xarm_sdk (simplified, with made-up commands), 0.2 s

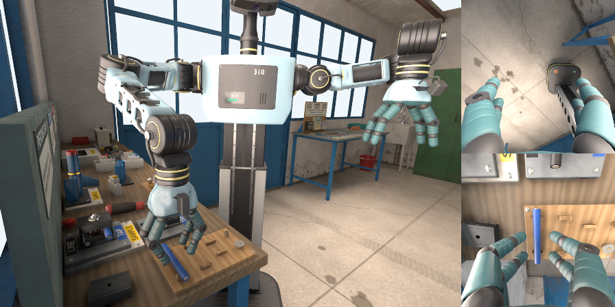R 540 -132 51, 0 0 -100, -63 78 0, 34, tips 18 -25 131, 19 25 131, -19 25 131, -19 -25 131. L 365 361 253, 0 0 -100, 0 -100 0, 112, tips 19 66 131, 19 -66 131, -19 -66 131, -19 66 131. Base. Camera 922 -12 327, -97 -4 -22, -5 100 3
right.set_servo_cartesian([540.0, -131.9, 50.7, -179.9, 0.1, -141.0])
right.set_gripper_position(259)
right.move_thumb(18.2, -25.3, 130.9)
right.move_index(18.6, 24.9, 131.4)
right.move_middle(-18.6, 24.8, 131.3)
right.move_ring(-18.6, -24.9, 131.2)
left.set_servo_cartesian([365.3, 360.9, 252.6, 179.9, 0.1, 0.1])
left.set_gripper_position(850)
left.move_thumb(18.6, 66.1, 131.1)
left.move_index(18.6, -66.1, 131.0)
left.move_middle(-18.6, -66.1, 131.0)
left.move_ring(-18.6, 66.1, 131.0)
base.move(0.0, 0.0, 0.0)

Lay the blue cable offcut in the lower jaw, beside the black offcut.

right.set_servo_cartesian([540.0, -133.8, 37.2, -179.9, 0.1, -140.5])
right.set_gripper_position(174)
right.move_thumb(18.2, -20.4, 130.9)
right.move_index(18.6, 19.0, 131.3)
right.move_middle(-18.6, 19.9, 131.3)
right.move_ring(-18.6, -20.0, 131.2)
left.set_servo_cartesian([365.2, 360.9, 252.6, 180.0, 0.1, 0.1])
base.move(0.0, 0.1, 0.0)
